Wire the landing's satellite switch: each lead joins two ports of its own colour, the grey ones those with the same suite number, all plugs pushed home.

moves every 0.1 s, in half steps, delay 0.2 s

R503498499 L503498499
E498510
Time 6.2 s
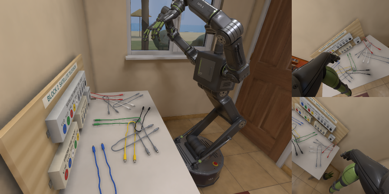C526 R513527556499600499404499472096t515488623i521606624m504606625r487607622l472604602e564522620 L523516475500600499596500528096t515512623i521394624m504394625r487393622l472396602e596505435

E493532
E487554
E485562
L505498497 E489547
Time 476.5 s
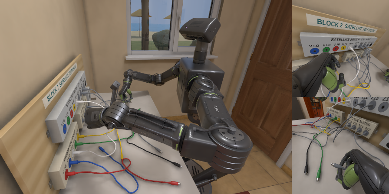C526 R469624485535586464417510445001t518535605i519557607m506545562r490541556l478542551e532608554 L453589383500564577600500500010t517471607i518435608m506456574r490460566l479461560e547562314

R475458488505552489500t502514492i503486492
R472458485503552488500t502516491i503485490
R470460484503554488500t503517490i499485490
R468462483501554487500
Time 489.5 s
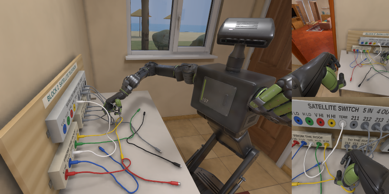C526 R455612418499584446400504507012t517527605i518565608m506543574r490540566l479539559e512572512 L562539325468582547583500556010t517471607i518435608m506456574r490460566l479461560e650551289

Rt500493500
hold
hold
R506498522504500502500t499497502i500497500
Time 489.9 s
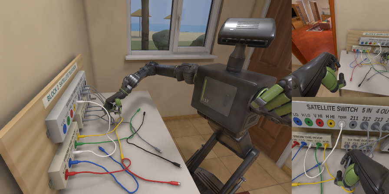C526 R455612418499584446400504507012t518527605i518565608m506543574r490540566l479539559e512572513 L562539325468582547583500556010t517471607i518435608m506456574r490460566l479461560e650551289

R505498548505500504500t499502502
R502496566t499503502
R500496574504500502500t498499501
R500498579504500502500t499499500i501497499
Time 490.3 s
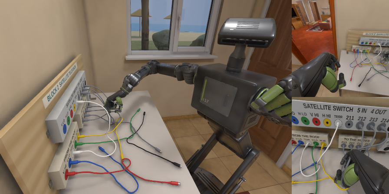C526 R456612427498585448400502507006t519532606i518564608m506543574r490540566l479539559e518569518 L563539324467582547583500556010t517471607i518435608m506456574r490460566l479461560e650551289

R499498577504500502500t500509495i503485493m500500498r500500498l500500498
R498498575504500502500t502519489i505477486m500500497r500500497l501500497
R498496575504500502500t501515491i503482489m500500497
R500496574504502500500t500507497i501492498m500500497r500500497l501501497
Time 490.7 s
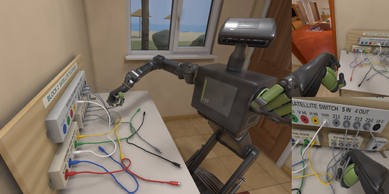C526 R455611444496587450400499507000t519540602i520552603m506543573r490540564l479539558e529561526 L563539325467582547583500556010t517471607i518435608m506456574r490460566l479461560e650551289

R502496573506504499500t500503499i500496500m500500497r500500497
R502496573507504500500t499500500i499498501m500500497l500500498
R503494575507504500500t499500500i499498501m500500497r500500497l500500498
R505492574509506499500t499499501i500499501m500500497l500500498e539480511
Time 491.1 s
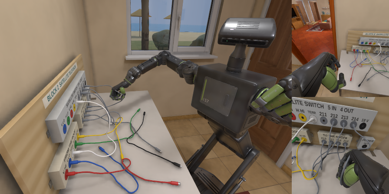C526 R456611463494589455400498510000t519540603i520552605m507543569r490540561l479540555e539554531 L563539325467582547583500556010t517471607i518435608m506456574r490460566l479461560e650551289

R505490574511506498500i500499501m500500497r500501497l500501498
R509488574510506497500t499498501i500498501m500501498r500501499
R516484579510508497500m500501500r500502500l500501500
R525476585511508498500m500500502r500501502l500500502
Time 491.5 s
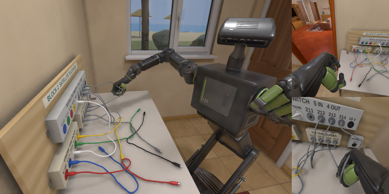C526 R454610476494591460401499513000t522543605i519554606m507544565r490541558l479541552e546550533 L561539324468582547582500557010t517471607i518435608m506456574r490460566l479461560e650551289

R530472587513508499500m500500503r500500502l500499503
R530470587513508499500t492494502m500499503r500499503
R516474570509508499500t497491502i499510500m500500505r500500504l500500503
R504482554508508498500m500501504l500500503
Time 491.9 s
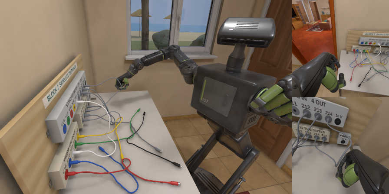C526 R460605495492595469402498520000t519539605i519552607m507544568r490541561l478540555e556544534 L563538325467582547583501556010t517471607i518435608m506456574r490460566l479461560e650551289

R499492529t499493501m499501504r499501503
Rr500500502l500500502
hold
Rm500499501r500499501l501500501
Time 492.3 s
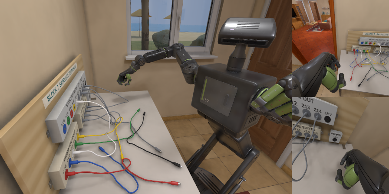C526 R460603502492596472403499523006t517532607i518562608m506544573r490542564l478540558e559542534 L562539325468582547583500556010t517471607i518435608m506456574r490460566l479461560e650551289

R502498499r500499501
R501498497t500498500i499502500l501499501
R509502476498498501500
R519506449497496499500
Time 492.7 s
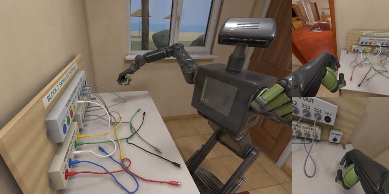C526 R461603502492596472403499523007t517531607i518563608m506543574r490540566l479540559e559542534 L563539325467582547583500556010t517471607i518435608m506456574r490460566l479461560e650551289

R529508427497492499500
R536508411496490500500
R540510406496492500500
R540510404496492500500
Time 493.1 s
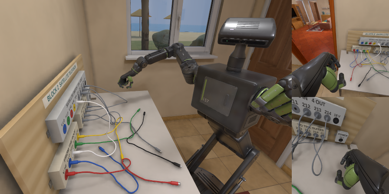C526 R467605488493595470402499518009t517530607i517565608m506543574r490540566l479539560e559541533 L563539325467582547583500556010t517471607i518435608m506456574r490460566l479461560e650551289

R540510404496490500500e479522503
R539510405493490500500
R536512404493490500500
R532514402495490499500
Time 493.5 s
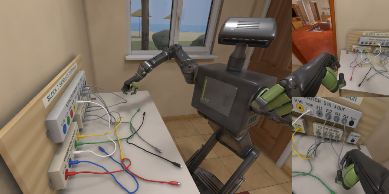C526 R476607466495594465401499512009t517530607i517565608m506543574r490540566l479539560e555545534 L563539325467582547583500556010t517471607i518435608m506456574r490460566l479461560e650551289

R526514399496490500500
R519514398496490500500
R510516399495490499500
R502520398495490499500
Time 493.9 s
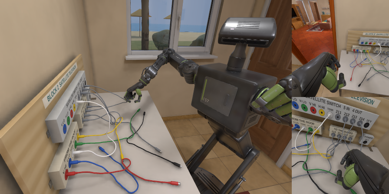C526 R482610444497592462400499504009t517530607i517565608m506543574r490540566l479539560e539554531 L563539325467582547583500556010t517471607i518435608m506456574r490460566l479461560e650551289

R493520399496490500500
R486520399496490500500
R486522399495490499500
R485522400495490499500
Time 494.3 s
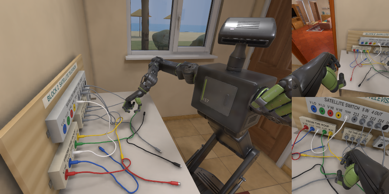C526 R481615421501591458400500496009t517530607i517565608m506543574r490540566l479539560e518569518 L563539324467582547583500556010t517471607i518435608m506456574r490460566l479461560e650551289

R486522402496490500500e440550419
R489522404494490501500e450542420
R495526410494492501500
R499532417496492500500
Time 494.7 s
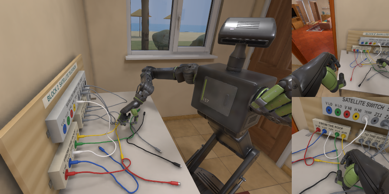C526 R478620399505589455401500489009t517530607i517565608m506543574r490540566l479539560e504581501 L562539324467582547583500556010t517471607i518435608m506456574r490460566l479461560e650551289

R505536422495492499500
R508538428495492499500
R508534439496494500500
R509528453496496500500
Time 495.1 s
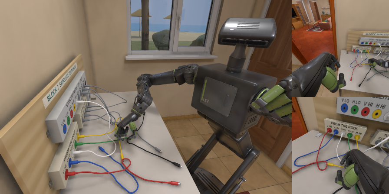C526 R479628381509587452402501482009t517530607i517565608m506543574r490540566l479539560e499590485 L563539324467582547583500556010t517471607i518435608m506456574r490460566l479461560e650551289

R506514475
R503502493500498500500e496496493
hold
hold
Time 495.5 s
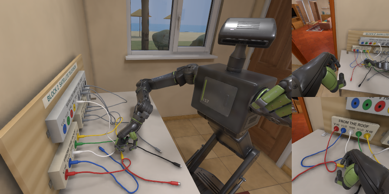C526 R480632374510587451402500480009t517530607i517565608m506543574r490540566l479539560e499594479 L563539324467582547583500556010t517471607i518435608m506456574r490460566l479461560e650551289

hold
hold
R500498504
hold
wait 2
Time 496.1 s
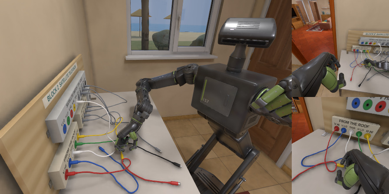C526 R480632374510587451402500480009t517530607i517565608m506543574r490540566l479539560e499593480 L563539324467582547583500556010t517471607i518435608m506456574r490460566l479461560e650551289

R487506501498496501500
R474516499498490501500
R472522500500490500500
R477522500500490500500
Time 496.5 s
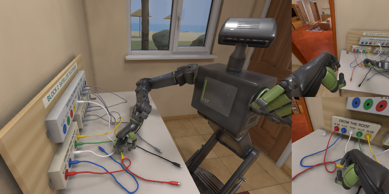C526 R477634374512587451403500476009t517530607i517565608m506543574r490540566l479539560e499593480 L563539324467582547583500556010t517471607i518435608m506456574r490460566l479461560e650551289

R487520501
R494520501500498500500
R500520500
R501520502
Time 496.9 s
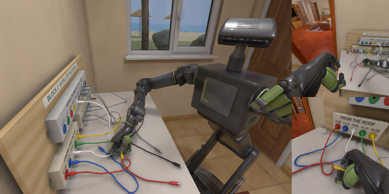C526 R473639374514587452404500472009t517530607i517565608m506543574r490540566l479539560e499594480 L562539324467582547583500556010t517471607i518435608m506456574r490460566l479461560e650551289

hold
R502504503
hold
Rt500505500i500495500
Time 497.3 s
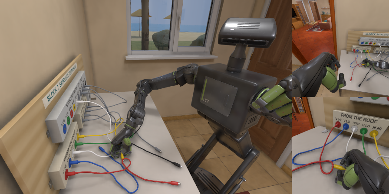C526 R473641374514587452404500472009t517530607i517565608m506543574r490540566l479539560e500595480 L563539324467582547583500556010t517471607i518435608m506456574r490460566l479461560e650551289

hold
Ri500495500
Ri501495500m500500501
Ri501495500
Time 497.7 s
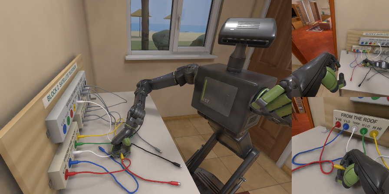C526 R473641374514587453404499472003t517534607i518561608m506543574r490540566l479539560e500595480 L563539324467582547583500556010t517471607i518435608m506456574r490460566l479461560e650551289

Rt500497499i500499499
Rt501506496i501492496m500500498r500500499l500500499
Rt502514492i503486491m500500497r500500497l500500497
Rt503519490i504483489m500500497
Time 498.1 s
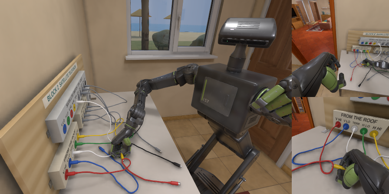C526 R473641374514587453404499472002t517533606i518558608m506543574r490540566l479539560e500595480 L563539324467582547583500556010t517471607i518435608m506456574r490460566l479461560e650551289

Rt502518490m500500497r500500497l501500497
Rm500500497r500500497l501501497
Ri504483490m500500497
Ri504483489m500500497r500500497l500500498
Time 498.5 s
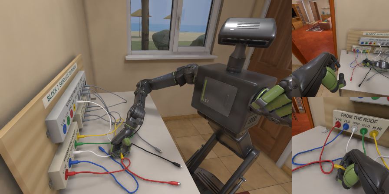C526 R473641374514587453404499471000t518535606i519557607m506543570r490541563l479539556e500595480 L563539324467582547583500556010t517471607i518435608m506456574r490460566l479461560e650551289

Ri504482489m500500497l500500498
hold
R507488503499502498500t502518489m500500497r500501497l500501498
R509462504499504498500
R522436510500516500500t502517490i504483489m500501498r500501497l500501498e493480504
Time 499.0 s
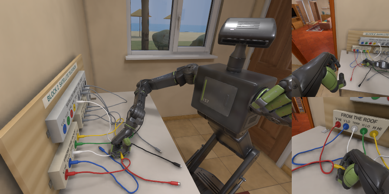C526 R473641374514587453404500472000t518535606i518557608m506543566r490541560l479540553e500595480 L563539324467582547583500556010t517471607i518435608m506456574r490460566l479461560e650551289

R547424521500534500500t501512493i502487492m500501498r500501497e493486497
R550414533500546500500t501510495i502490494e492490486
R533408543500552500500t501512494i502488493m500501499l500501499e488486479
R510406552500554500500t502514492i500486491r500501499e485478474
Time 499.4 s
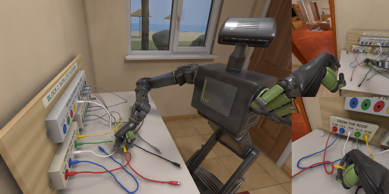C526 R481625378503587450400500494001t517535607i521556609m506544563r490542556l478541551e498592480 L563539324468582547583500556010t517471607i518435608m506456574r490460566l479461560e650551289

R491408555500554500500t502516491i503485491e481470476
R477412555501552502500t503517490i504484490
R471410557503550501500t503519489i504482488e479450477
R471416552502548499500e477414488
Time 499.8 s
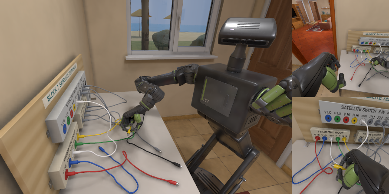C526 R480608388485586452404500529001t517535607i519556608m506545563r490543556l478542550e495586475 L563539324467582547583500556010t517471607i518435608m506456574r490460566l479461560e650551289

R470420543500544500500e480374498
R474430534500538500500e489368502 Le500500500
R478442525502532499500e498396497
R480456514502524499500t502515491i504485490e502426492
